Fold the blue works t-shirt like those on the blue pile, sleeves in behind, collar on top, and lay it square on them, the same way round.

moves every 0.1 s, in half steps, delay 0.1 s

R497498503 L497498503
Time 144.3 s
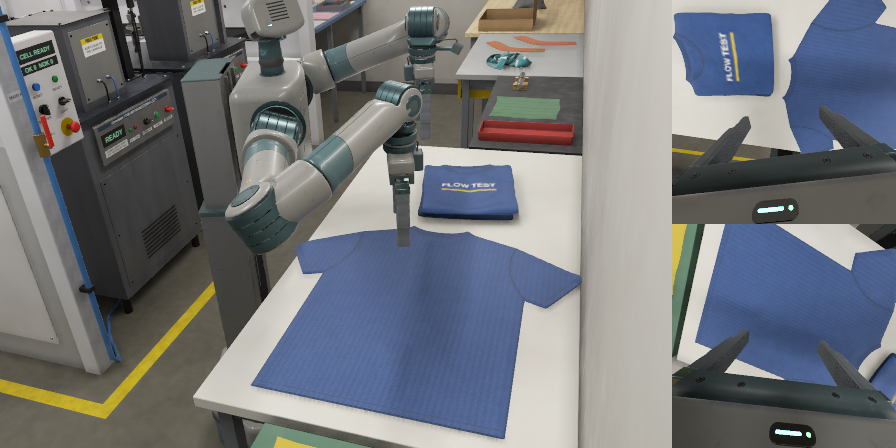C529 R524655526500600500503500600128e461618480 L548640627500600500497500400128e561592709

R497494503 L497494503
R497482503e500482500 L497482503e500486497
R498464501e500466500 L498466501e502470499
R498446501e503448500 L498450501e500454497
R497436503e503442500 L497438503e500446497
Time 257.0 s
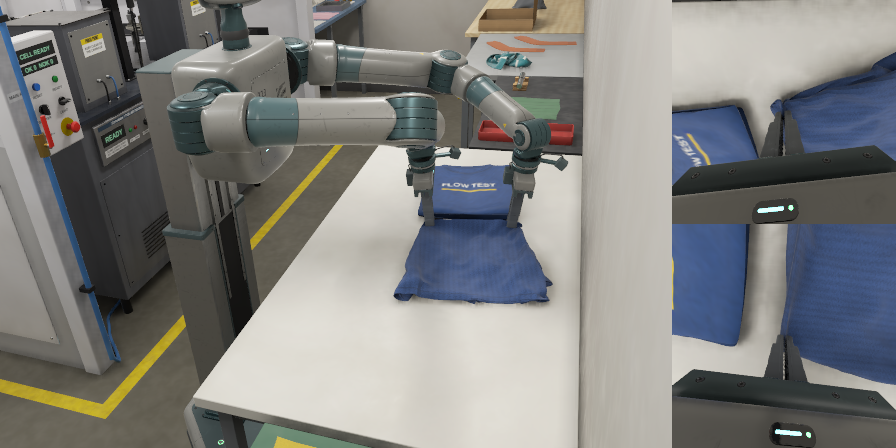C529 R552705616512599509483511402004e529599535 L604704607492599513482511402005e568614669

R503532534502498499500 L505532536
R501522523 L503520524502498499500
L501510513
R498500501502500499500
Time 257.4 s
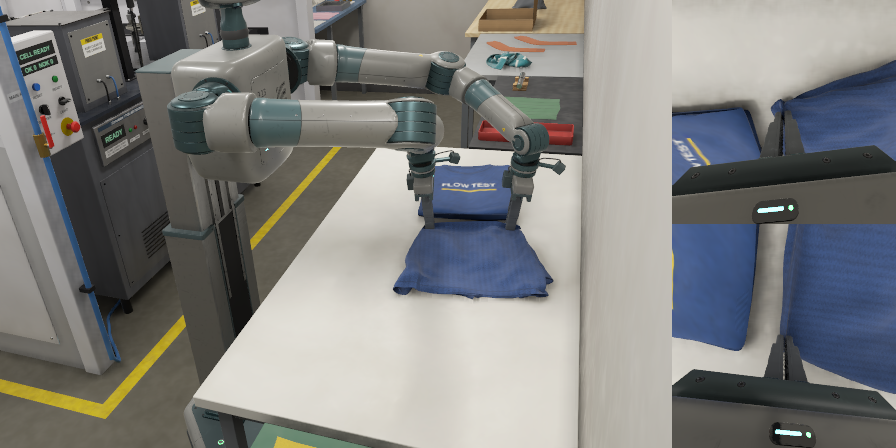C529 R552709620512599510484511402004e530603540 L605709611491599513484511402005e567616671

hold
hold
hold
hold
hold
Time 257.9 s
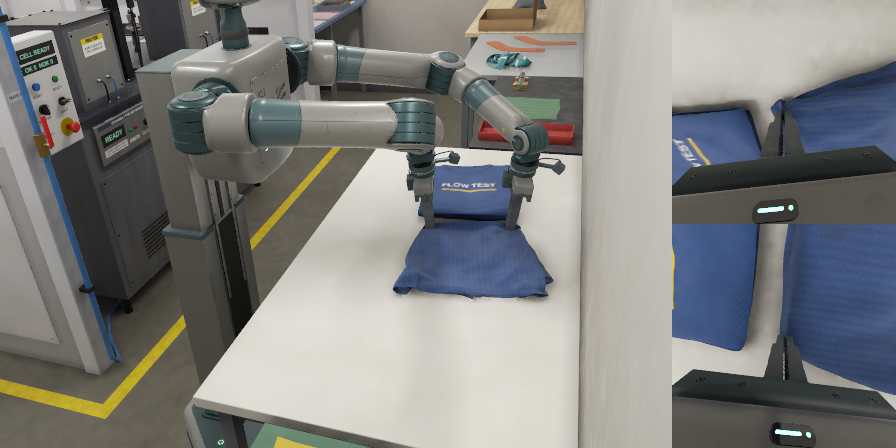C529 R552709620512599510484512402004e530603540 L605709612492599513484512402005e567616671

R499500498
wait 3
L497498500500500500500
hold
hold
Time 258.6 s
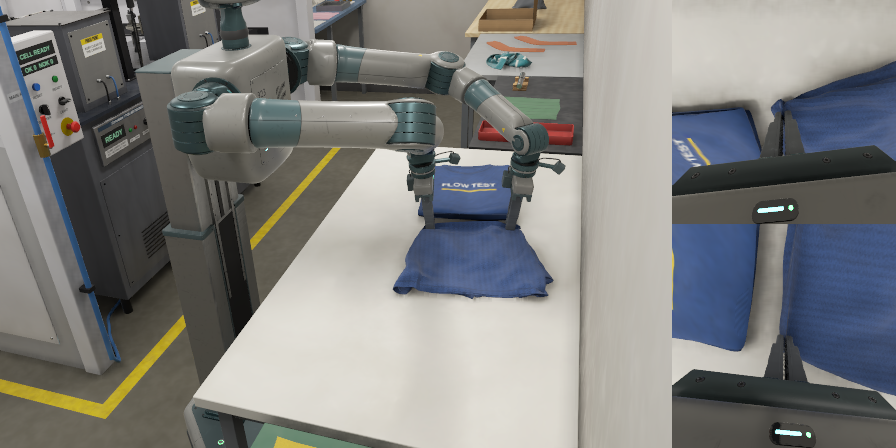C529 R553709620512599510484512402004e530603540 L605709612491599513484511402005e567616672

hold
hold
R496498498500500500512 L497500500502500499511
hold
hold
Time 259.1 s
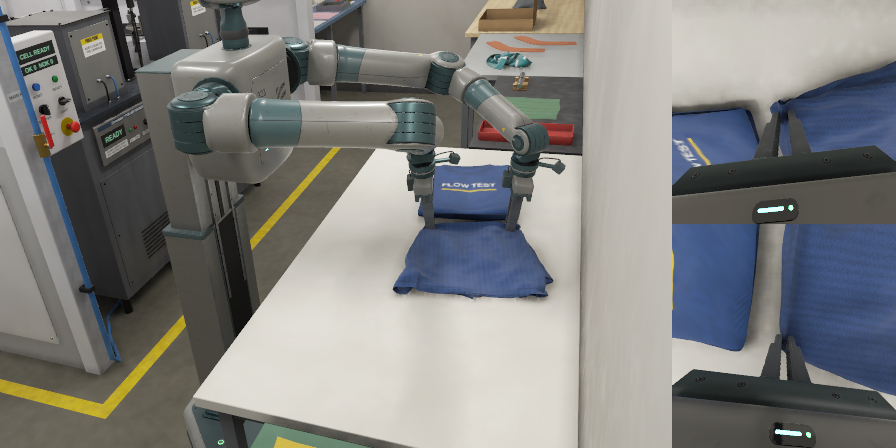C529 R552710620512599510484512402015e530603540 L605709612492599513484512402016e567616672

L497496497500500500500
R499496498500500500512 L496496498500500500512
R499494498 L497494500
R499486498500500500506 L497488500500500500506
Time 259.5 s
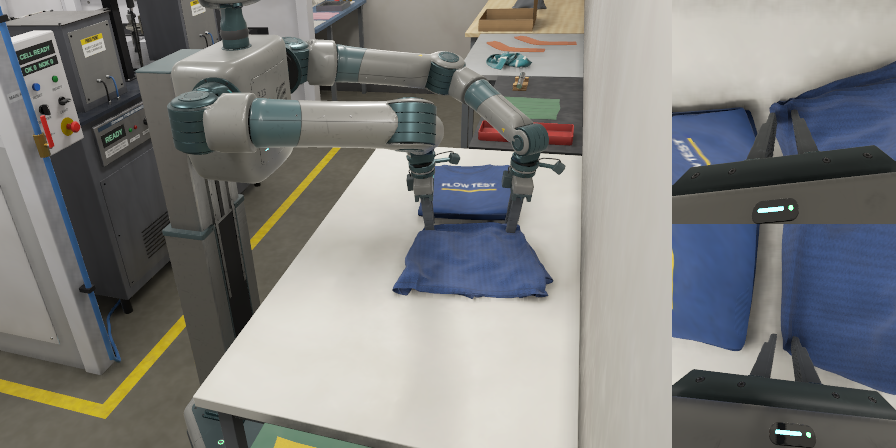C529 R552709620512599510484512402027e530603539 L605709612492599513484512402028e567616672

R497476500497500500500 L497478500498500501500
R497462497494500500506 L497462497496500501506
R496446495 L498444494
R496446495496500501500 L498446494496500501500
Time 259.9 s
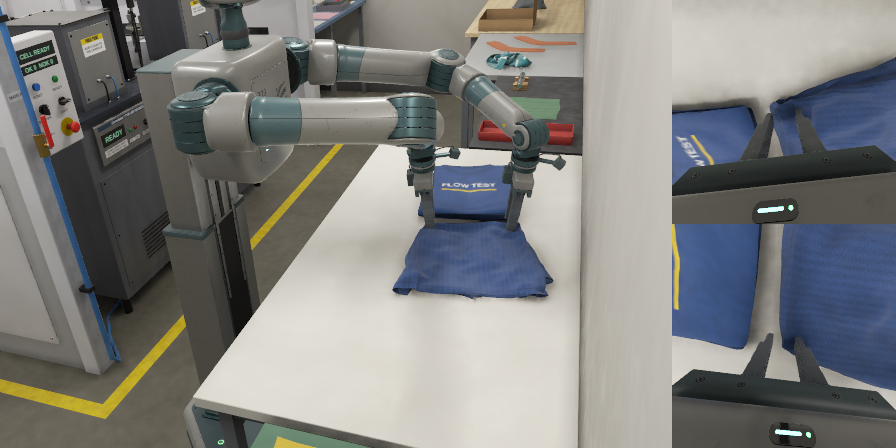C529 R552702620512599508484510402039e530599540 L605702611491599511484509402040e568613674

R496464495 L495464494
hold
hold
hold
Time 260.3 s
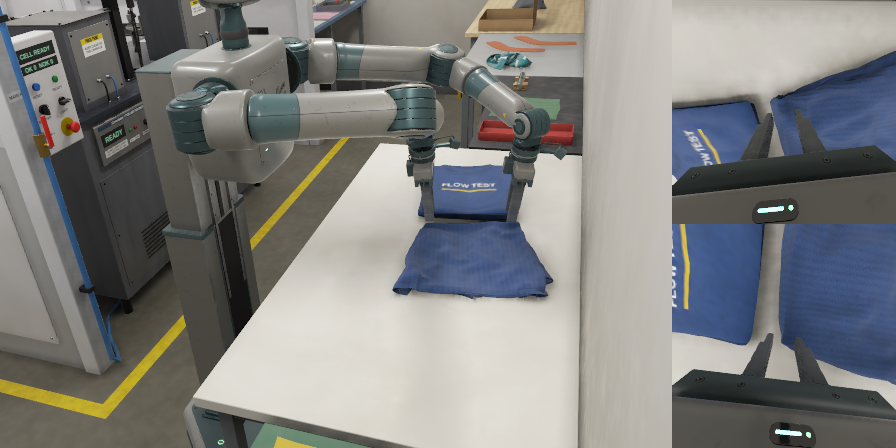C529 R552700619511599507483508402039e530596540 L605699611490599510484509402040e568611674

hold
hold
hold
R496498498 L497496497
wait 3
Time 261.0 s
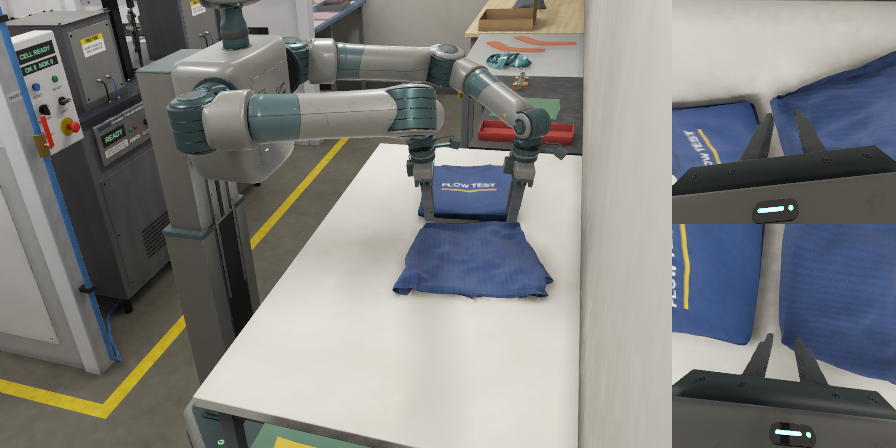C529 R552700619511599507483508402039e530596540 L605699611490599510484509402040e568611674

R489488478497500500500 L496488477497500500500
R482478455494500500500 L496478453494500500500
R475470435493500501500 L496470429492500499500
R470470423491500502500e492464451 L496468419492500499500
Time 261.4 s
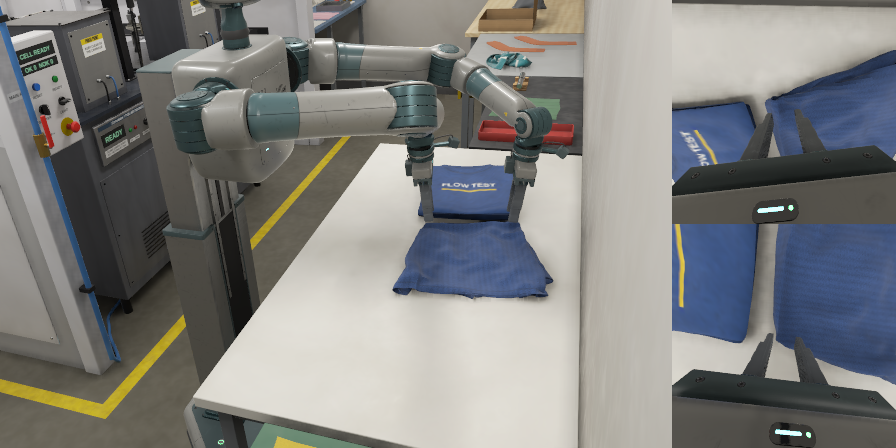C529 R550697613512599504484506402039e529593535 L605696604490599508484506402040e568610670

R467474414490500504500e489464445 L495474409490500501500
R464480404490500504500e486464438 L495480400489500499500
R462488395494500505500 L496488389492500494500
R459494387497500505500 L496494384495500488500
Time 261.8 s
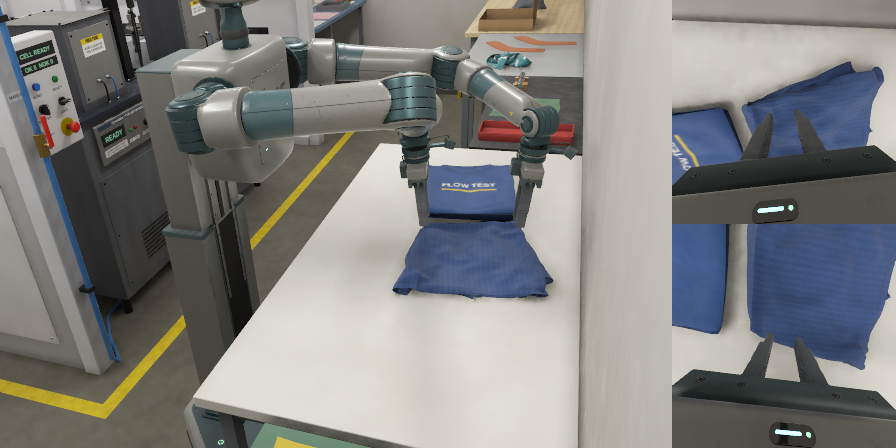C529 R545693598510600499484501401039e527586524 L605693588491600502484500401040e569610659

R458500380499500508500 L495500379497500484500
R457504378499500508500e462494393 L494502381497500484500
R460508384501500510500e457494397 L492506385497500484500
R463510394501500507500 L493508395497500484500
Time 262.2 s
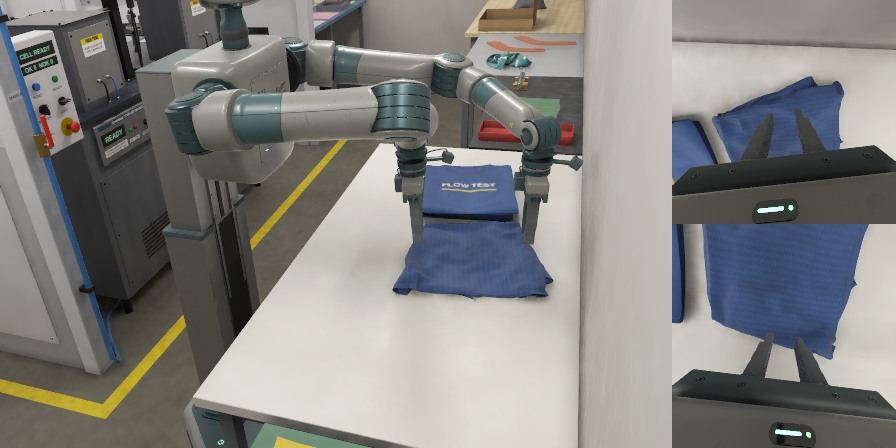C529 R537694574505600499484500401039e521584505 L605694564500600500484500401040e567610642

R467512404501500507500 L494512405497500484500
R470514414500500506500 L494514415497500487500
R473516423500500506500 L494514426498502489500
R477516435500500506500 L493514437496500490500
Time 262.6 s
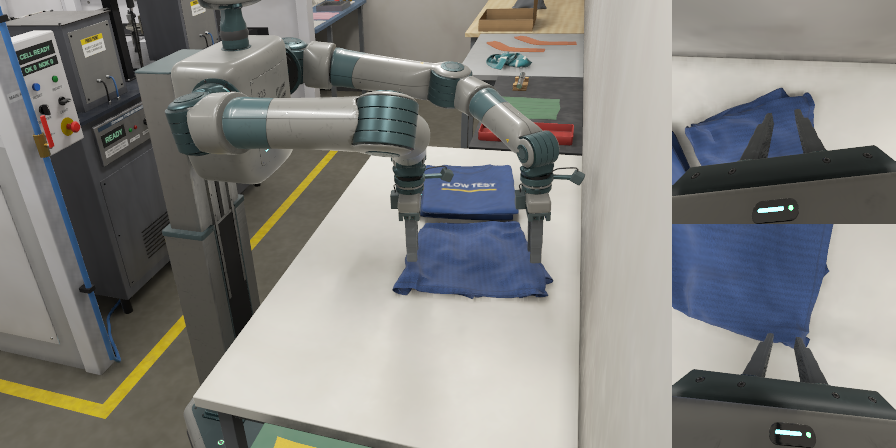C529 R533696560502600500484500401039e513585490 L604696551507600499484500401040e563612627

R486510457 L494508460
hold
R497500497
hold
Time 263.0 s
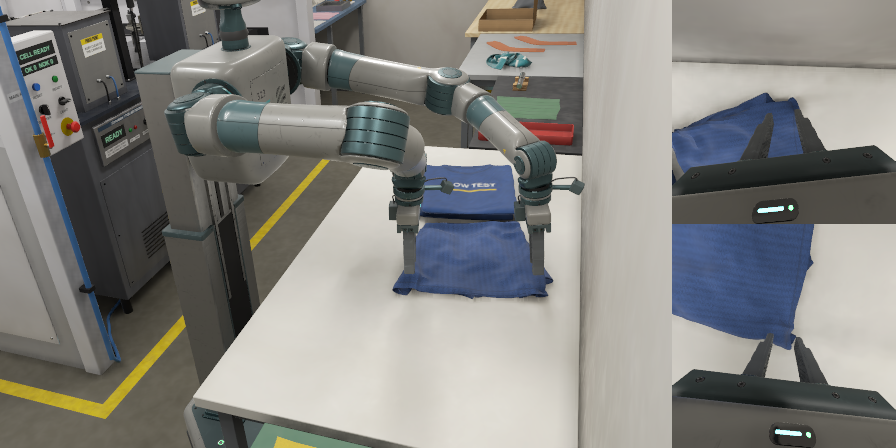C529 R532698555500600500484500401039e510586486 L604698545510599498484500401040e562613623

hold
hold
L498498501
hold
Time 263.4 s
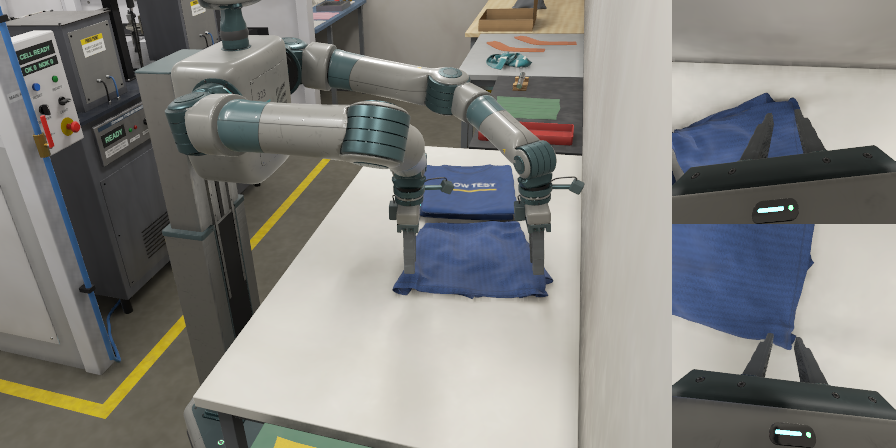C529 R532698555500600500484500401039e510586486 L604698545510599498484500401040e562613623

R500498503
hold
hold
hold
R500508506 L497508503
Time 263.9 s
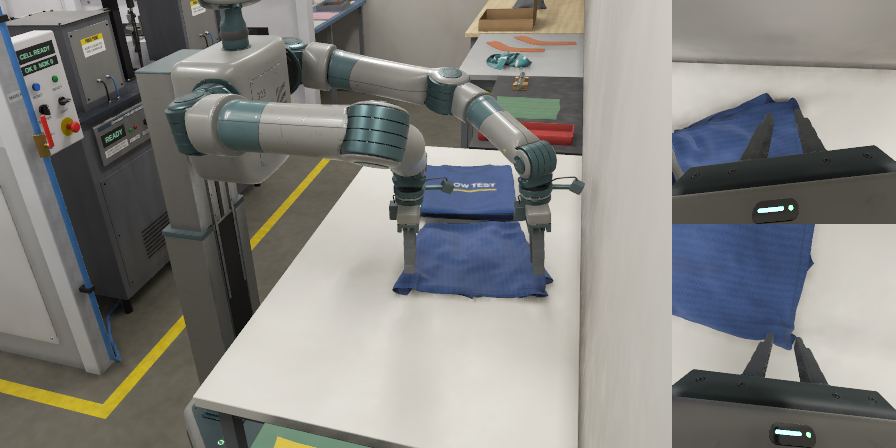C529 R532698555500600500484500401039e510586486 L604698545510599498484500401040e562613623

R501518510e509514511 L495518504
R503530516e514524517 L497530505
R505536517e516526518 L497536508
R505536517 L497534508
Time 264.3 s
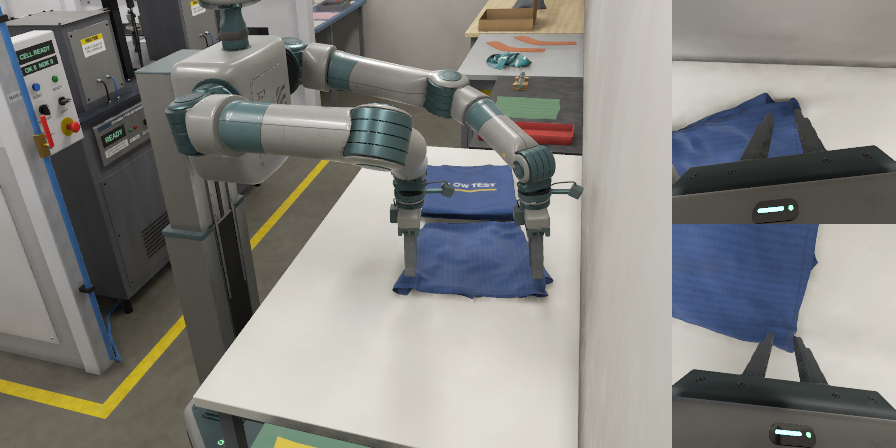C529 R533702557500600500484500401039e512589488 L604702546510599498484500401040e561616623

R502530514 L497530505
R502518509 L498516504
hold
hold
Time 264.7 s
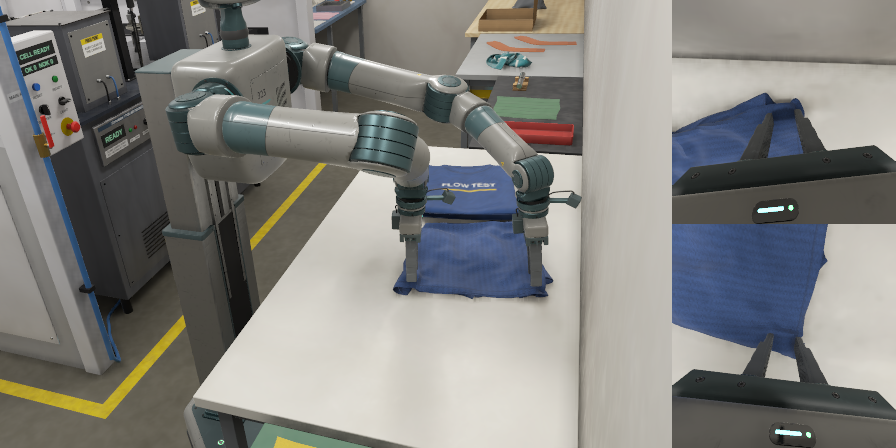C529 R533707558500600500484500401039e514593491 L603706546510599498484500401040e561618622

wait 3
L498498504
hold
L498498504
hold
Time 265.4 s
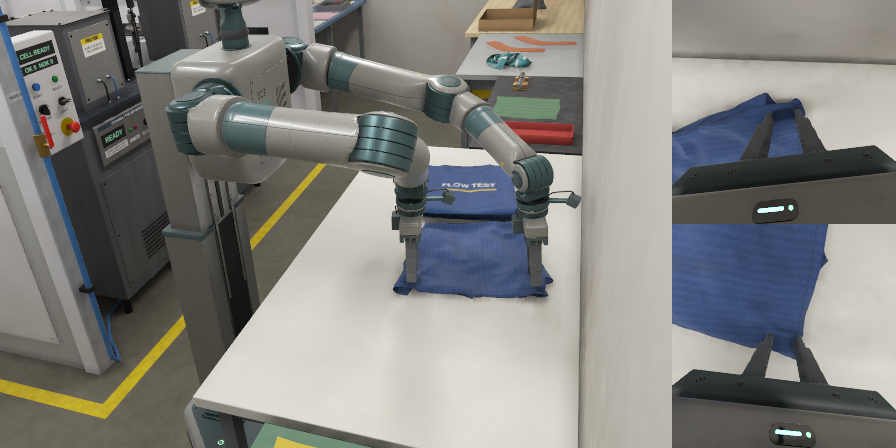C529 R533707559500600500484500401039e514593490 L604707547510599498484500401040e561618623

hold
R497500503 L498500501
R498504501 L498504501
R498508501 L498508501
R498510501500500500497 L497508503
R498510501 L497508503
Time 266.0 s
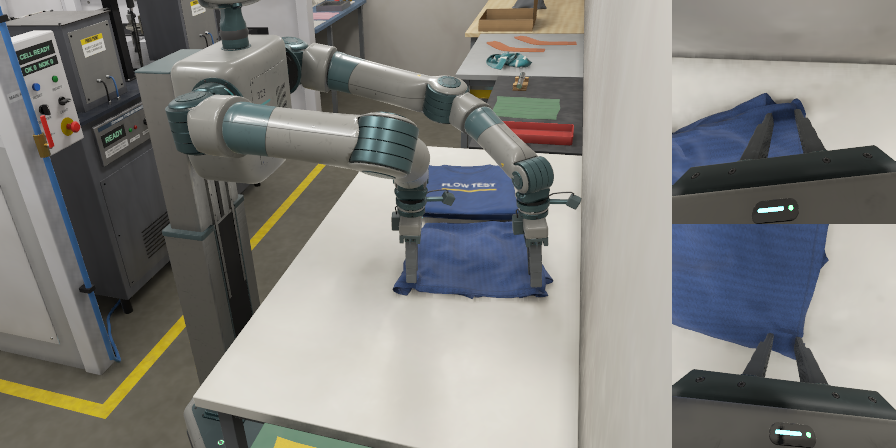C529 R533708559500600500484500401036e514594491 L604708547510599498484500401040e560619622

R498510501 L498508501500500500497
R497510500 L498508501
R497510500 L498508501
R497510500 L497510503
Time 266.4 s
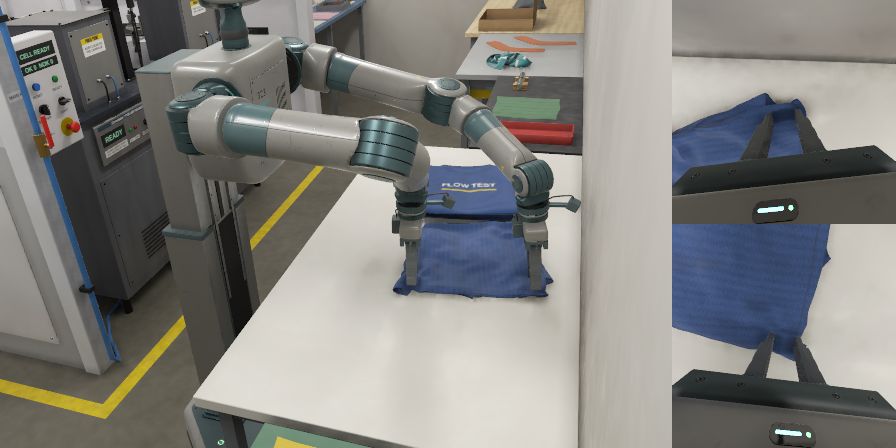C529 R533710559500600500484500401036e514595491 L604710547510600498484500401040e560620622

R498510501500500500503 L497510503
R498510501 L497510503
R498512501 L498508501
R498512501500500500497 L497510500
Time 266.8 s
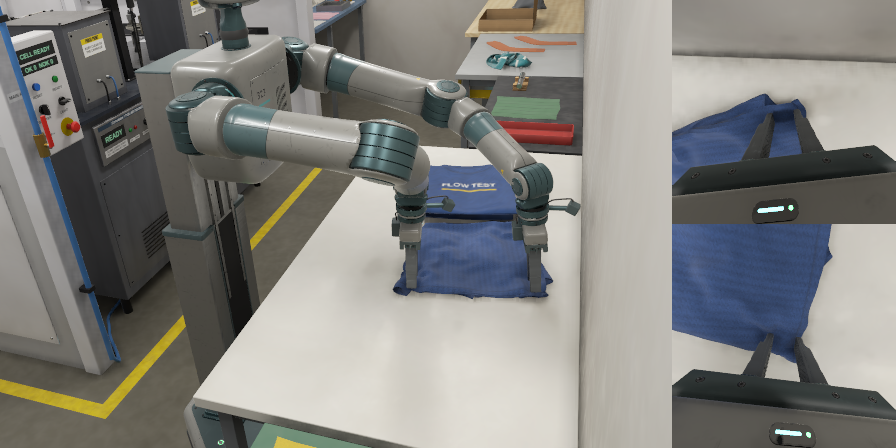C529 R533712558500600500484500401039e514597491 L604712547510599498484500401037e559621621

R498496501 L498496501
hold
hold
L497496503
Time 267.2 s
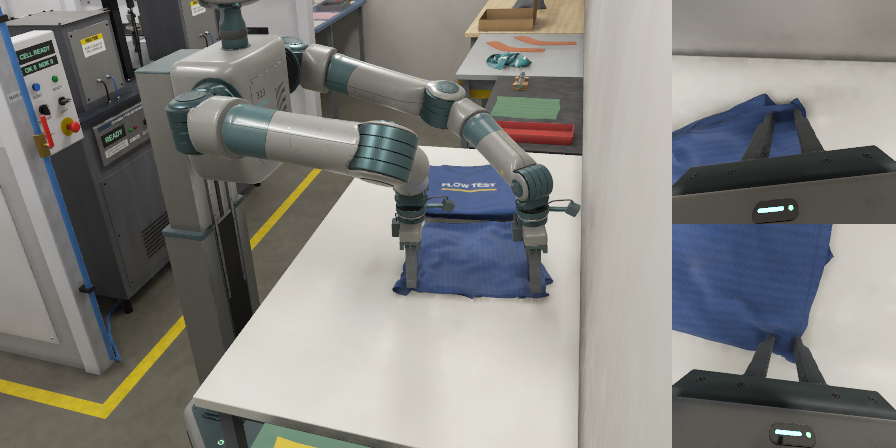C529 R533711559500600501484501401036e514597490 L604712547510599498484500401037e559621621

hold
hold
R497500500499500498503
L498500501
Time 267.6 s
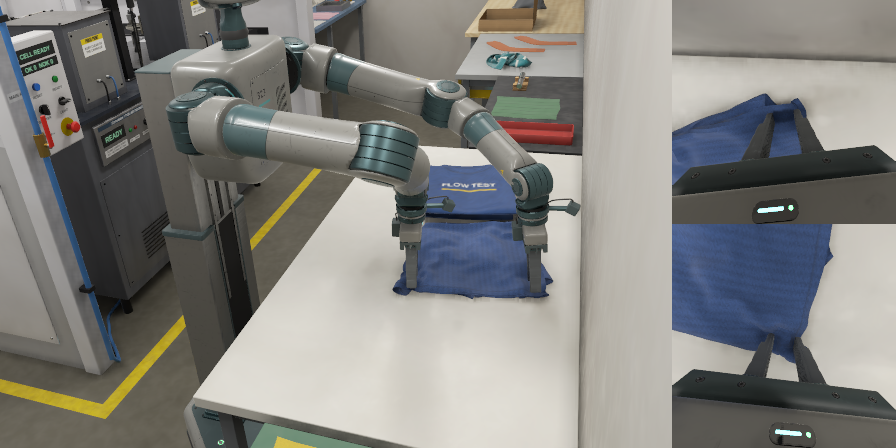C529 R533711559500600501484501401036e514597490 L604711547510599498484500401037e560621622

L498502501
R498502501498500501497 L497504500
L498504501
L498504501
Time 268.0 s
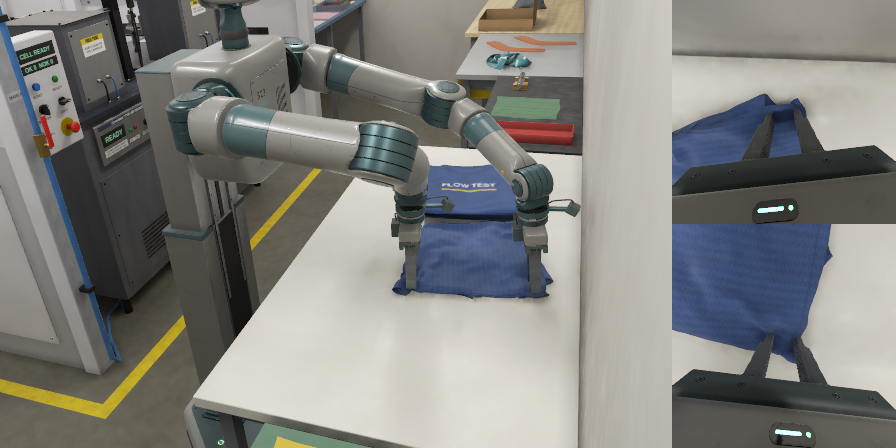C529 R533711558500600500484500401037e514597491 L604712547510600498484500401037e559621621

R498502501
R498504501
hold
R498502501500500500503 L498504501
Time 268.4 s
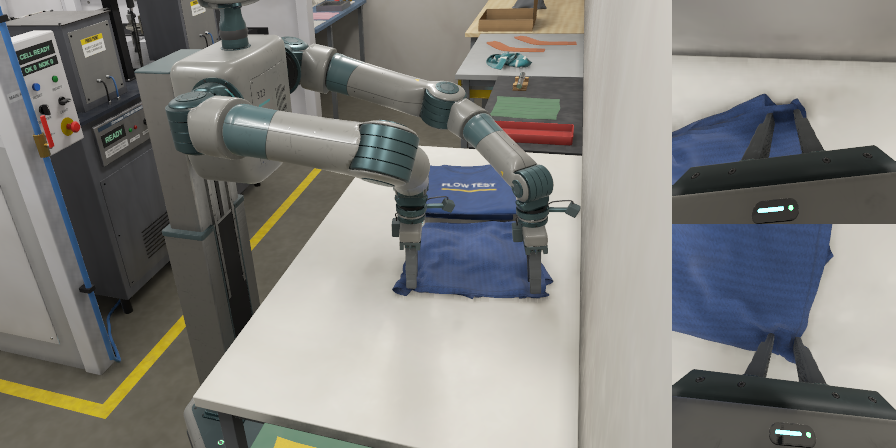C529 R533712559500600500484500401036e514597491 L604712547510600498484500401037e559622621

hold
R498504501500500500490 L497502503499500498492
R500504506499500498490 L500502506
R499504508499500498490 L499504508500500500494
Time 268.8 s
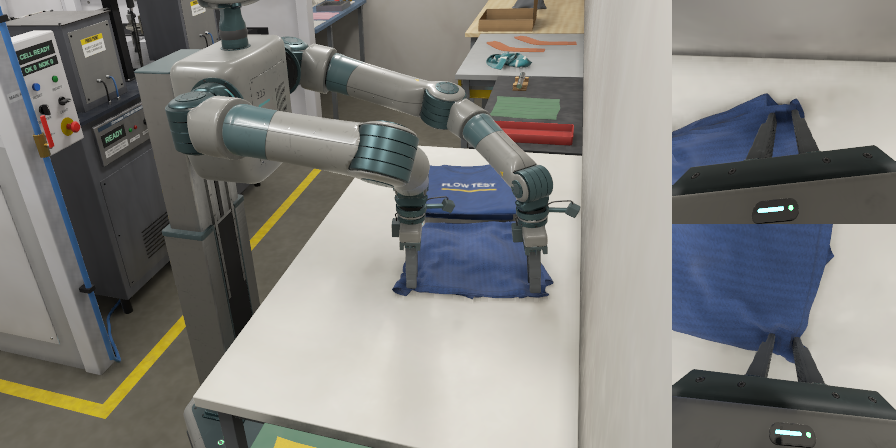C529 R533712559500600500484500401029e514597491 L604712547510599498484500401024e559622621

R499504508 L501504510
R499504508498500501490 L499504511500500500493
R501504510 L501504513
R501504510498500501496 L501504513499500498493
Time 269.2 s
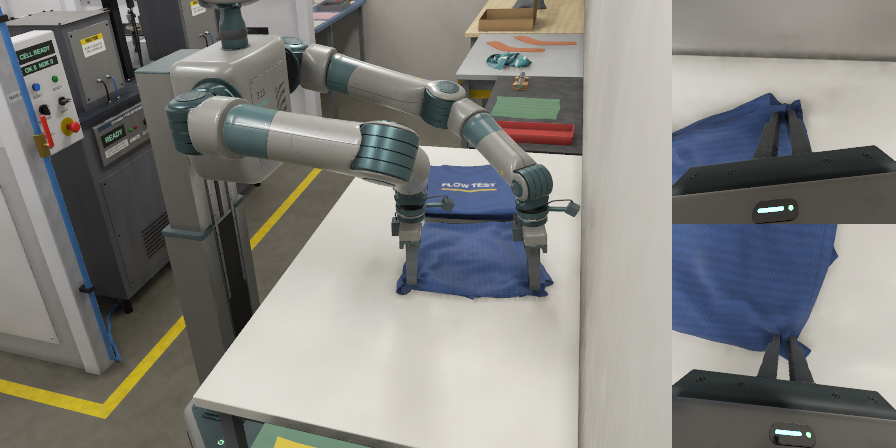C529 R533712560500600500484500401012e515597492 L604712548510599498484500401011e560622623

R499504511500500500500 L501504513
R499504511500500500494 L502504514500500500496
R499504511500500500494 L502504514
R499504511 L501504513
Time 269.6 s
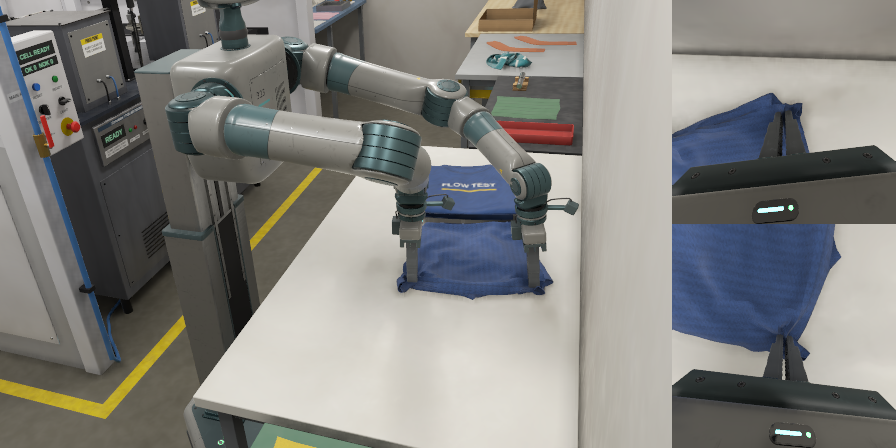C529 R534712562500600500483500401005e516598493 L604712550510599498484500401007e561621625

L499504511
R499504508 L501504510
R500504506500500500490
hold
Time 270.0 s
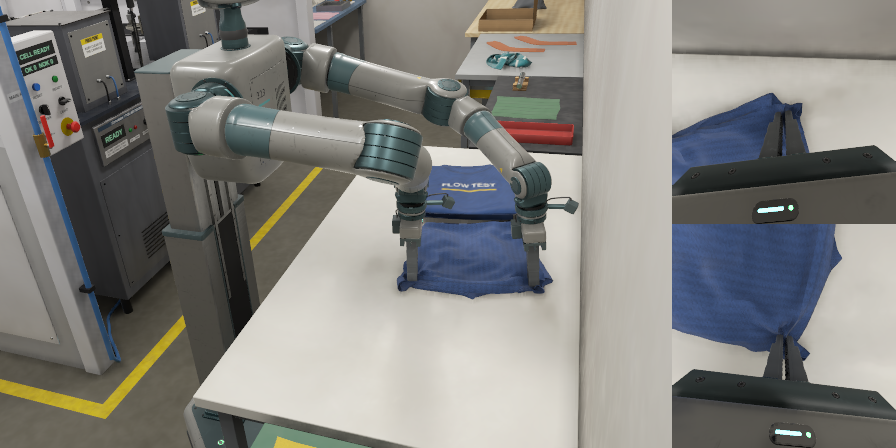C529 R534712563500600499483499401004e516598494 L604712550510599498484500401007e561621626

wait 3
L500506506
hold
hold
R498488507 L501490510
R498474510 L500472516500500500500
R499458514498500501500 L501456520497500500500
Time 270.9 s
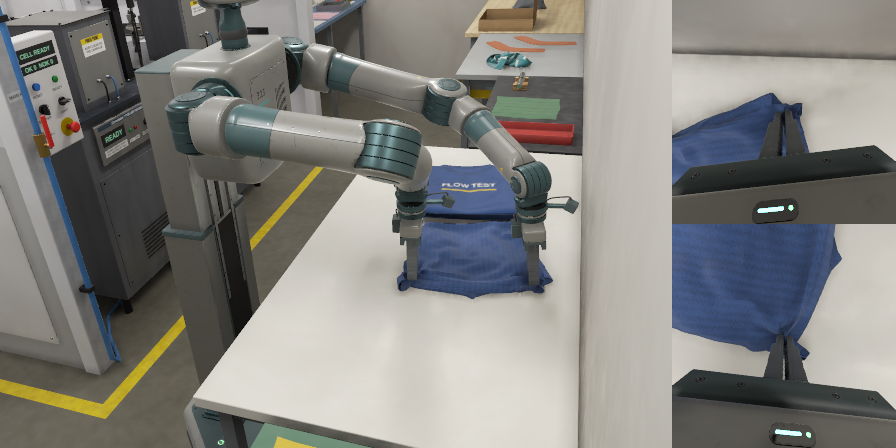C529 R534710563500600500483500401004e516597495 L605711551510599498484500401007e562620627

R500448518 L500444521
R501440523496498501500 L500436524494500500500
R502436527493498501500e512452526 L501432528493500501500
R504428531493500501500e516446539 L503426534493500501500
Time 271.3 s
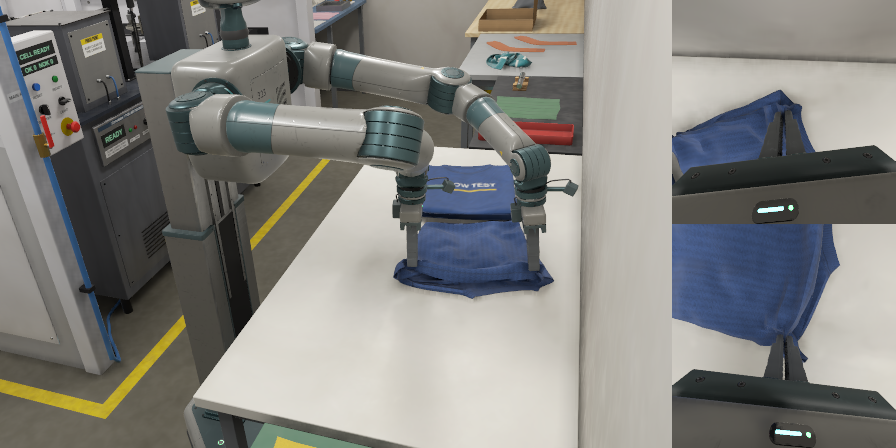C529 R534701567500600497484497401004e518590497 L605701555511599495484497401006e565614636

R505422539493500501500 L505422539493500504500
R506418543491500502500 L506418543493500504500
R505418546491500502500 L505418546491500502500
R505420549491500502500 L505418546493502501500
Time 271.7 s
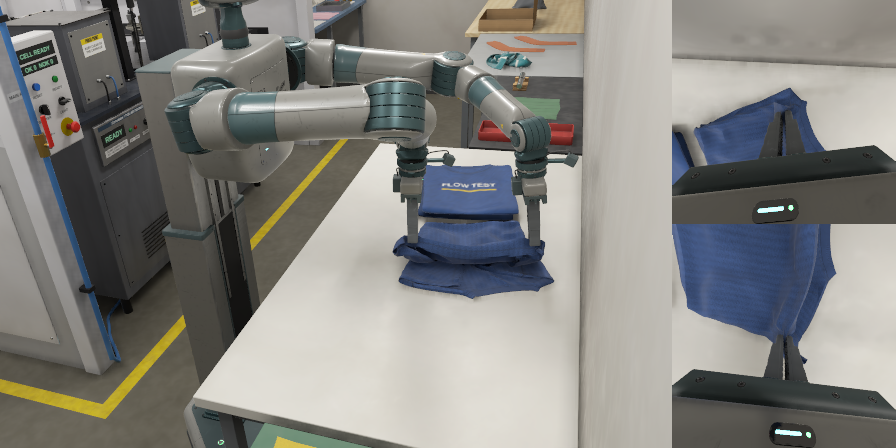C529 R536685575498600492484492402004e520580505 L606685563509599490484491402006e568607647

R505424549493500501500 L505422549493500501500
R507428547493500501500 L505428546494500502500
R505436546494500502500 L505436546494500502500
R506442540494500502500 L504442541
